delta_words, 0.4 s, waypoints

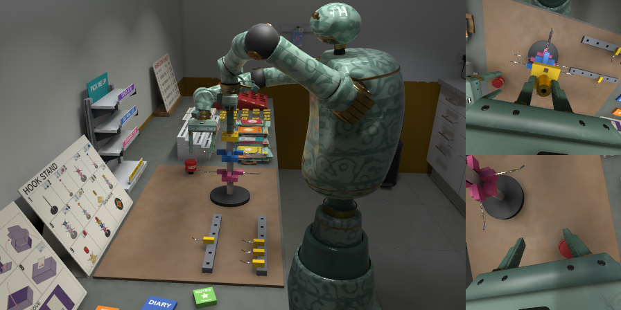R -122 616 1546, -2 90 -43, -100 0 5, 77. L -7 460 1379, 0 100 -1, -5 -1 -100, 33. Base. Camera 1549, 0 38 92, 100 0 0

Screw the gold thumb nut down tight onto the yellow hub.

R near 1 L right 0 tipaway 1 ccw 45 B500500500
